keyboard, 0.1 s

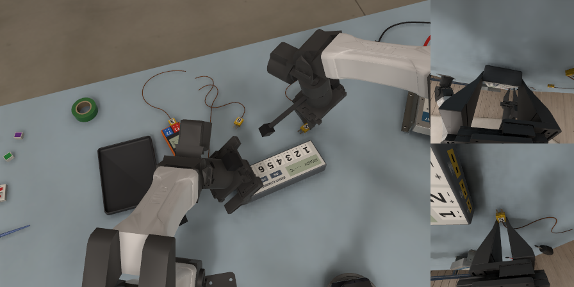R 153 806 502, 26 94 21, -62 0 78, 15. L -13 797 345, 65 71 28, -40 0 92, 70. Camera 1670, -7 87 49, 100 8 0

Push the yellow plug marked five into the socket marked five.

R> d2 r4 s2 l1 x10 L> x10
